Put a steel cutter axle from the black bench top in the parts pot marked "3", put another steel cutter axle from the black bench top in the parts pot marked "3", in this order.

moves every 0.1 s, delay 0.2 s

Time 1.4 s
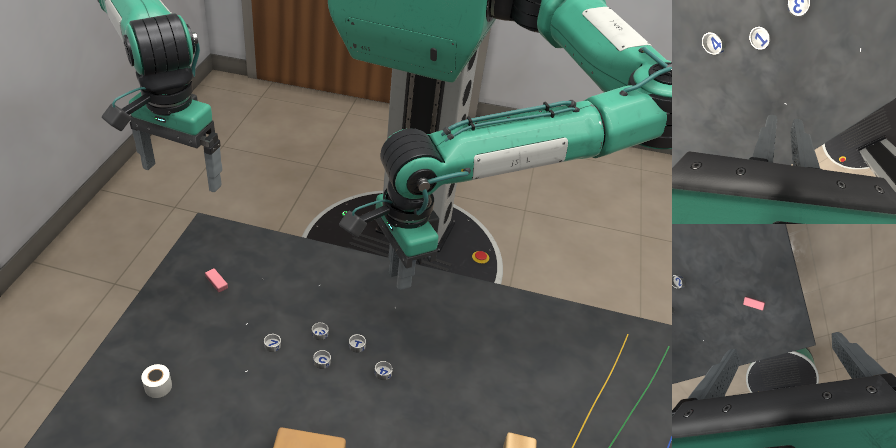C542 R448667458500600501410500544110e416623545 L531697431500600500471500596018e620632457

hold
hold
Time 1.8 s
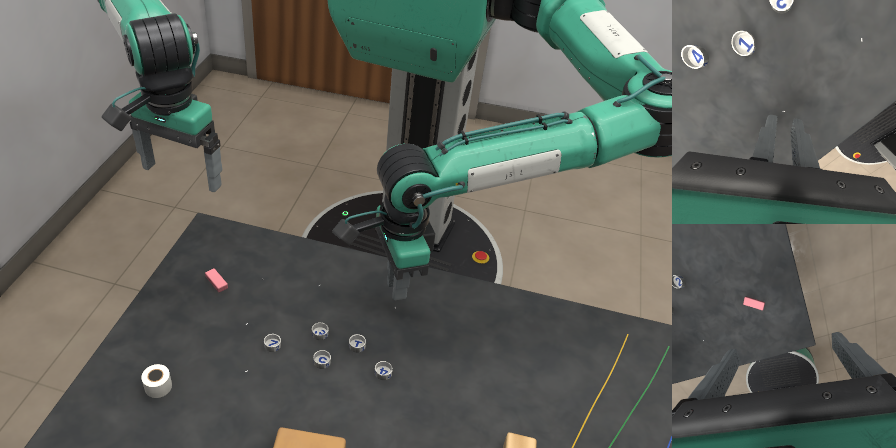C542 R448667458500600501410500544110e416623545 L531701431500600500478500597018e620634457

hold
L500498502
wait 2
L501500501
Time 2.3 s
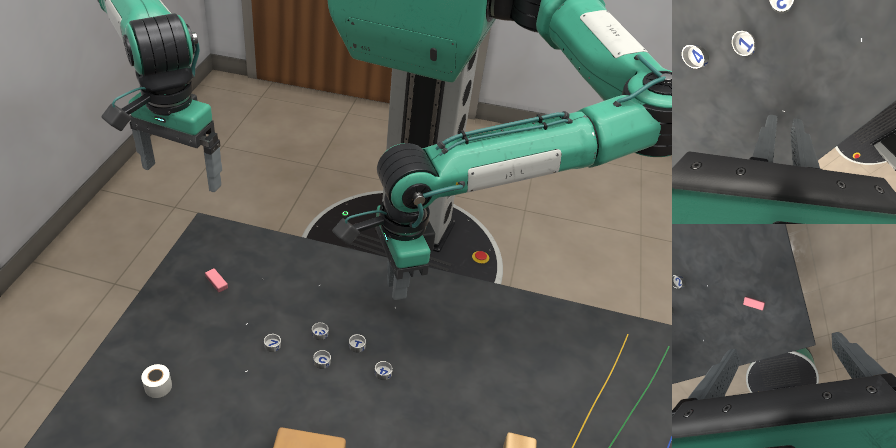C542 R448667458500600501410500544110e416623545 L531700432500600500477500597018e620634457

L501506501499503501500
L501513501499505501500
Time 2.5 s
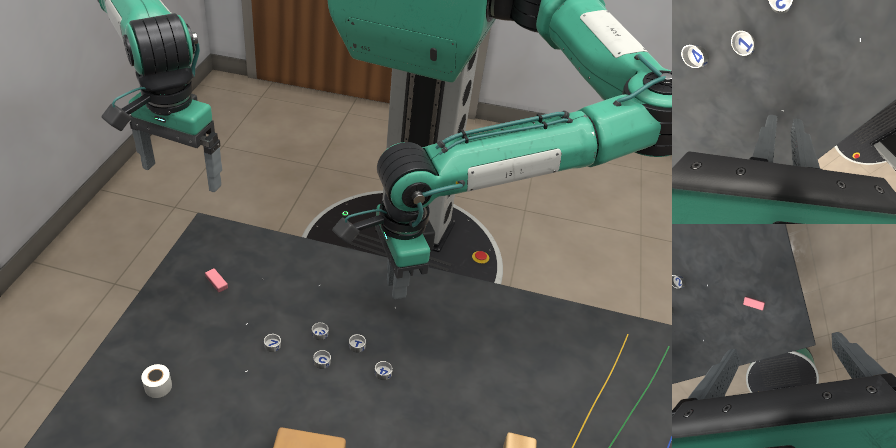C542 R448667458500600501410500544110e416623545 L531700432500600500477500597018e620634457

L501517500500506500500e498507500
L501517500500505500500e495504499
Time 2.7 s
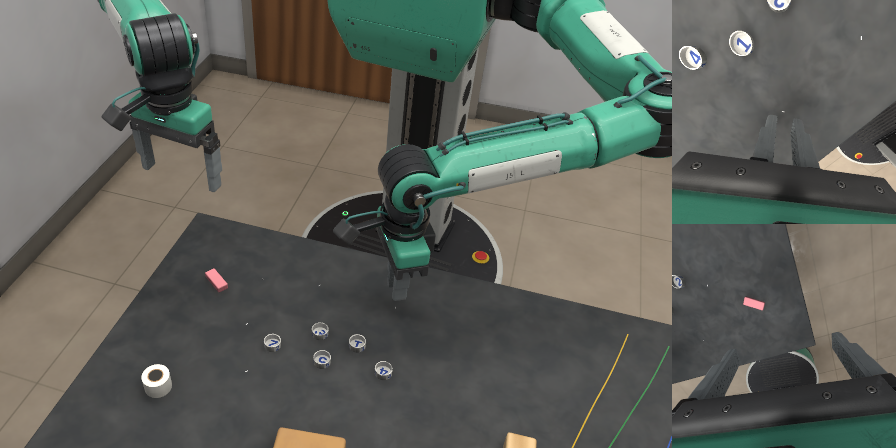C542 R448667458500600501410500544110e416623545 L531703432500600500481500598018e620635457

Re502503497 L501514501500503500500e496506499
L500512501
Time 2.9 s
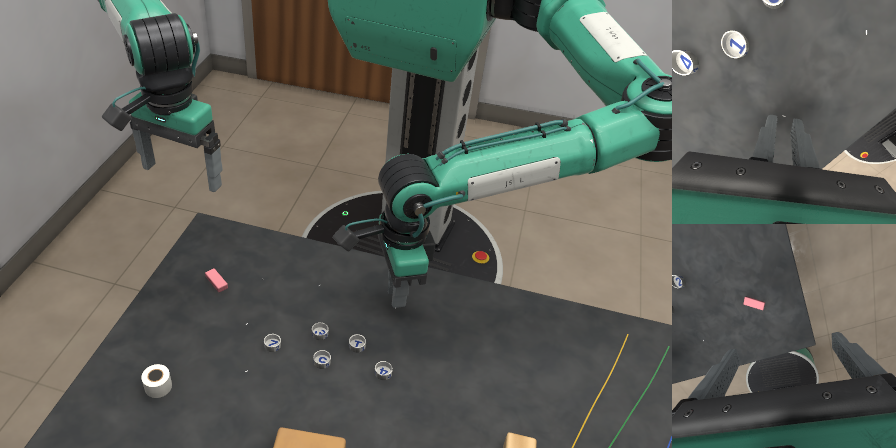C542 R448667458500600501410500544110e416623545 L531707431500600500485500599018e620636457

L500508501
L500507501
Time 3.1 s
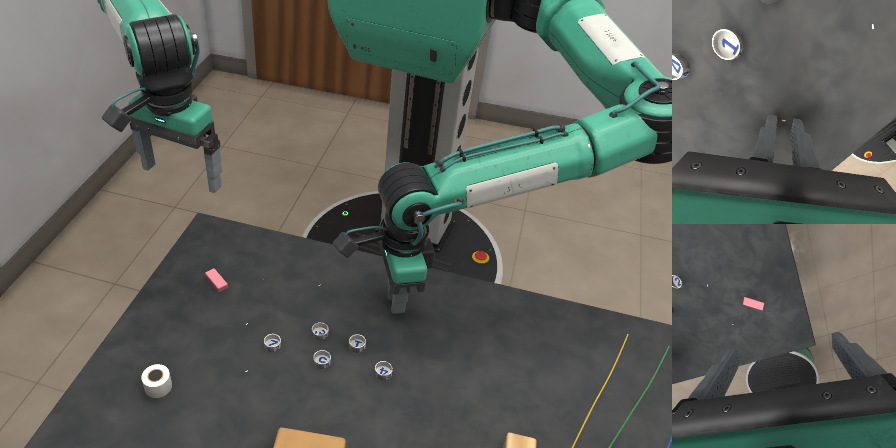C542 R448667458500600501410500544110e416624545 L531709432500600500486500599018e620637457

L500504501
hold
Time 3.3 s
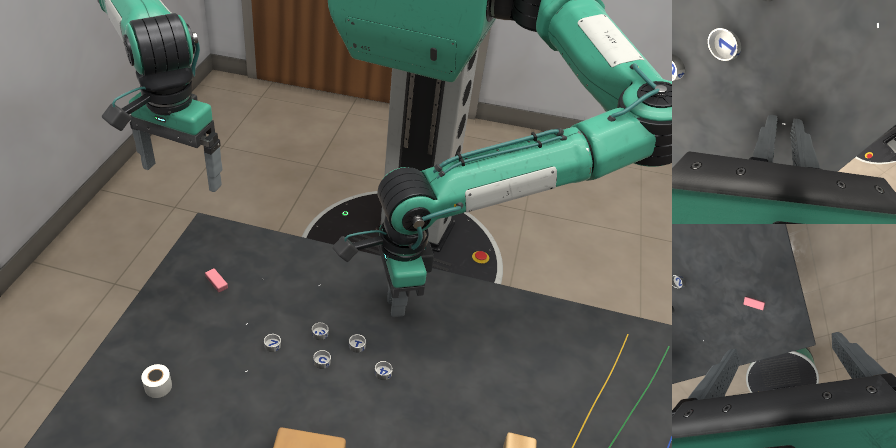C542 R449667458500600501410500544110e416624545 L531711432500600500486500599018e620638457

hold
hold
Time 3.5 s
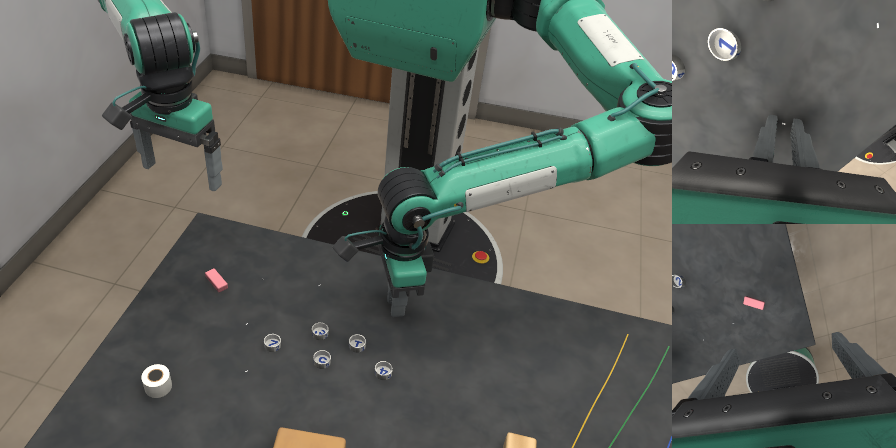C542 R448667458500600501410500544110e416624545 L531711432500600500486500599018e620638457

L500505501499500500482
hold
hold
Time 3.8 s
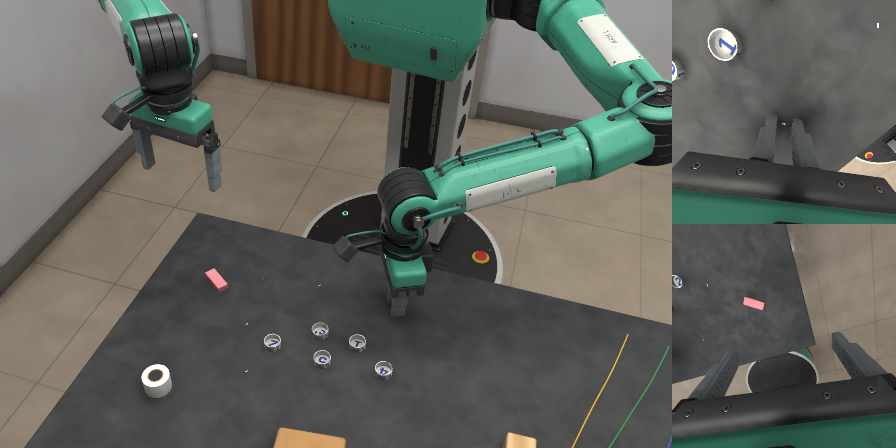C542 R448667458500600501410500544110e416624545 L531711432500600500486500599018e620638457

L501505498500500500500
L501504498
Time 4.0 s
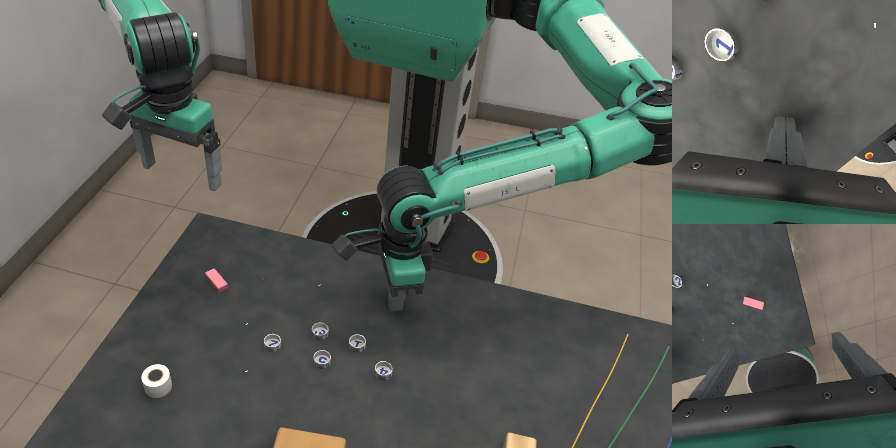C542 R448667459500600501410500544110e416624545 L531711432500600500486500599000e619638457

L501499499
L501494500
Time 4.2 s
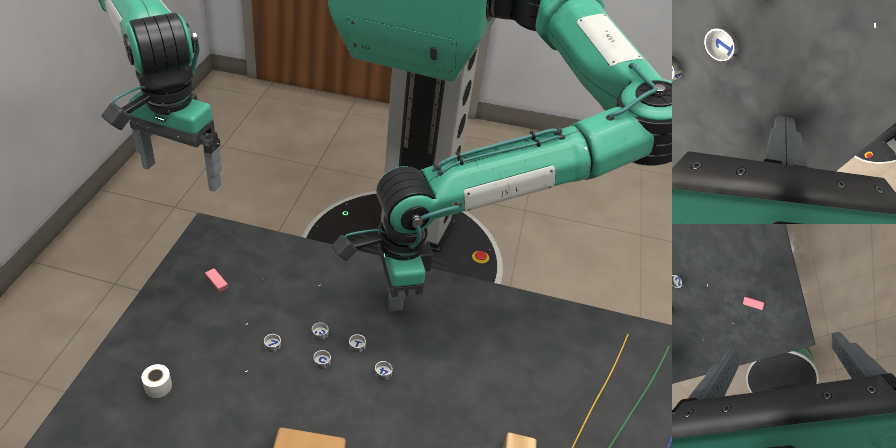C542 R448667458500600501410500544110e416624545 L531711432500600500486500599000e619638457

L501486500
L500479501
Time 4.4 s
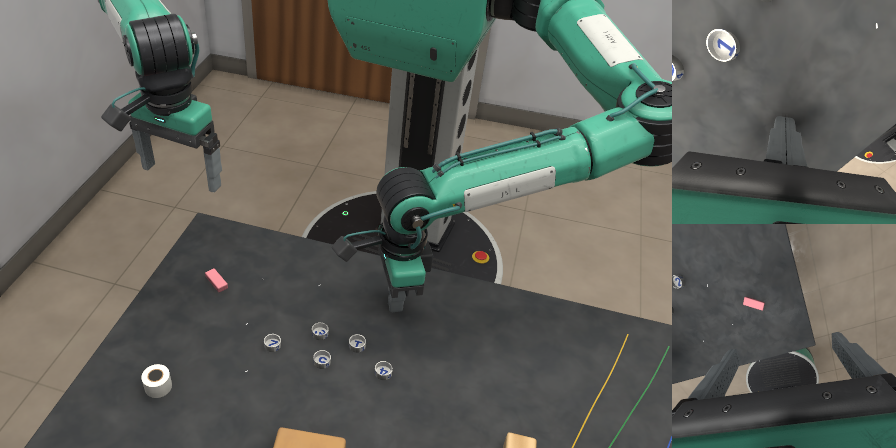C542 R448667458500600501410500544110e416624545 L531711432500600500486500599000e619638457

L500480502
L500485502
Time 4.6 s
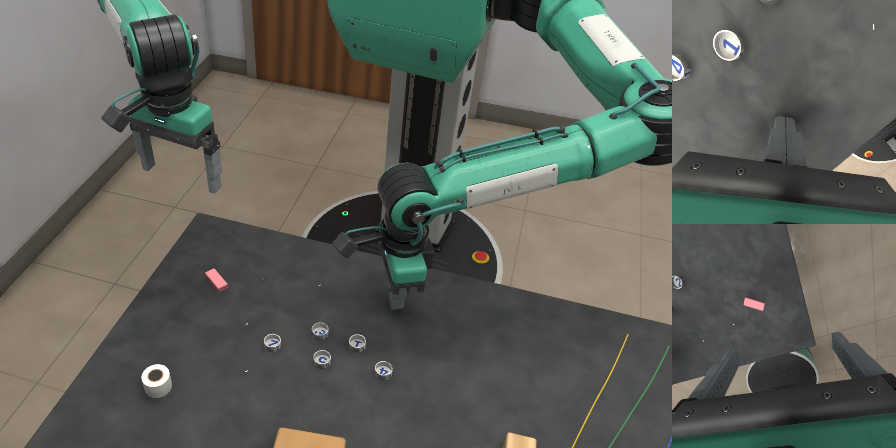C542 R448667458500600501410500544110e416624545 L531707431500600500486500599000e620637457

L501492501
hold
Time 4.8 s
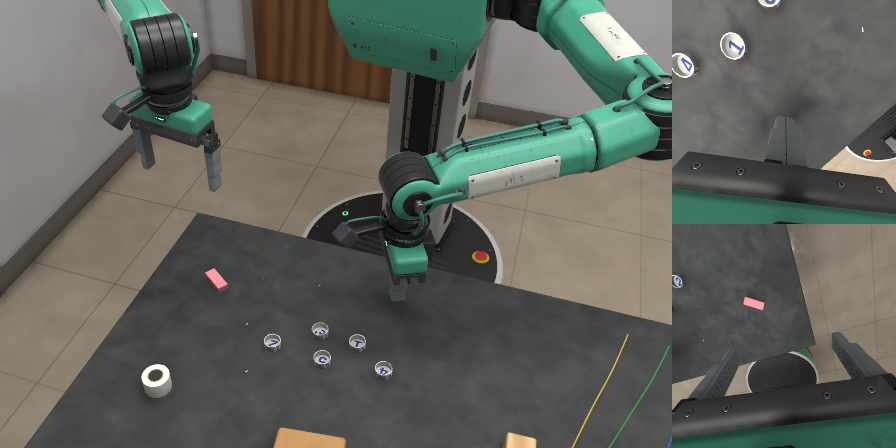C542 R448667458500600501410500544110e416624545 L531704432500600500486500599000e620636457

L500499501
hold
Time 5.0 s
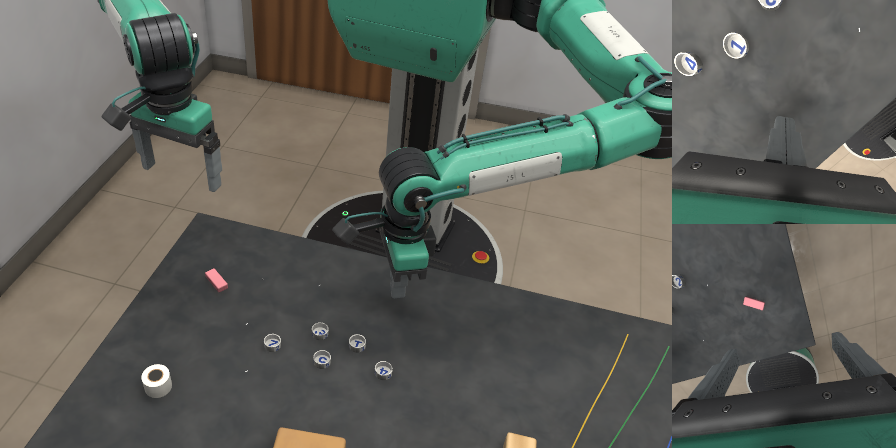C542 R448667458500600501410500544110e416624545 L531702432500600500486500599000e621635457

L499498500500501500500
L492498497500504500500
L482499493500509500500
L469500487500514500500e463499495
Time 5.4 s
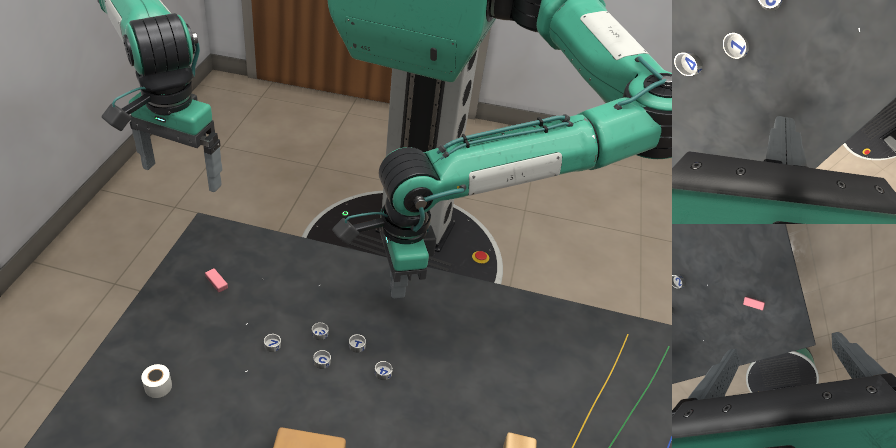C542 R448667458500600501410500544110e416624545 L531702432500600500486500599000e620635457

L460499482499518500500
L456499481499520500500
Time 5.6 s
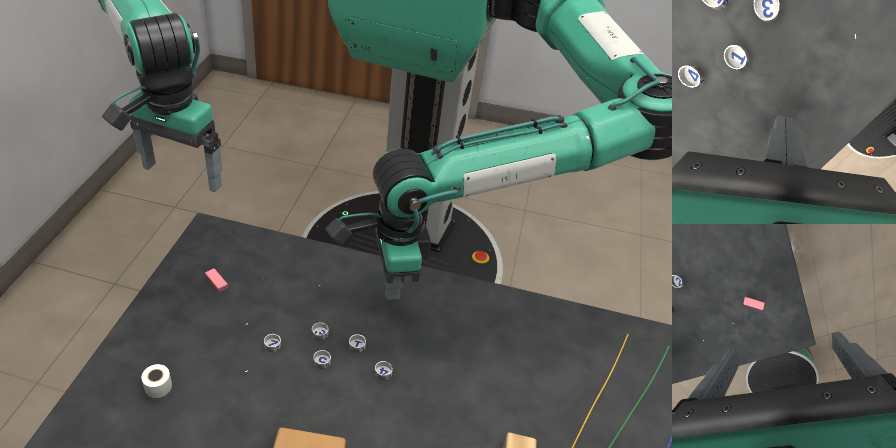C542 R449667458500600501410500544110e416624545 L528702430500600500492500600000e617635456

L458502483500520500500
L465505485500517500500
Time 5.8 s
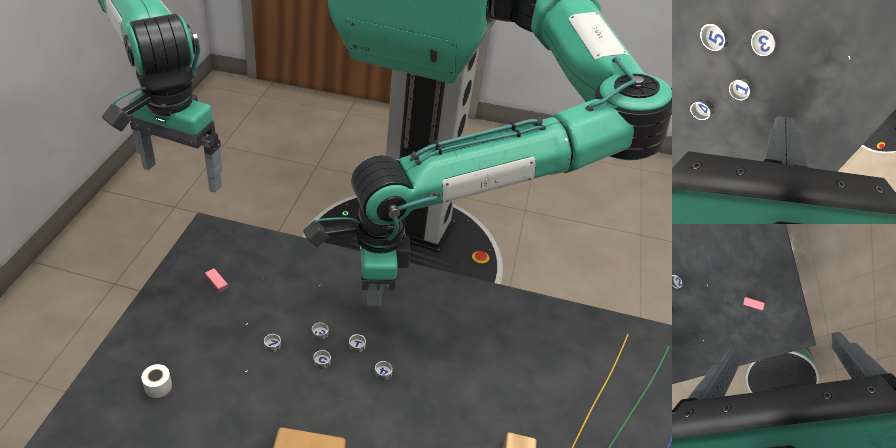C542 R448667458500600501410500544110e416624545 L520702426500600500505500600000e607635456

L472507488499515501500
L482508493499511501500
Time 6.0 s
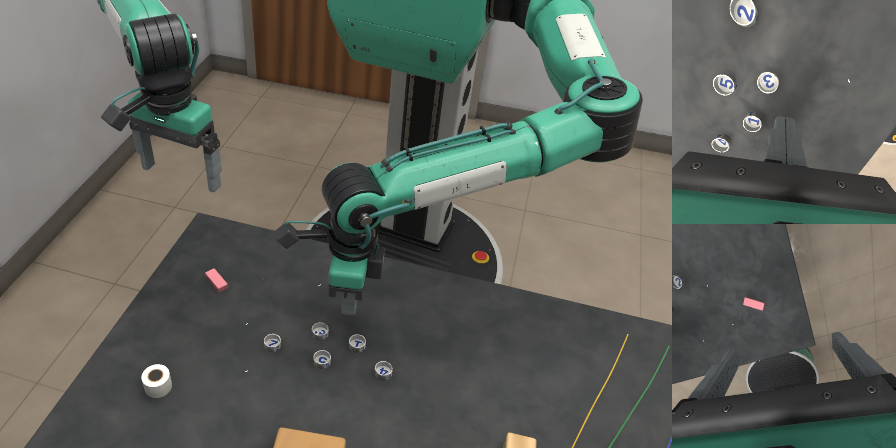C542 R448667458500600501410500544110e416624545 L510703422500600501520499598000e597636456

L491509497499507500500
L497505499499504500500
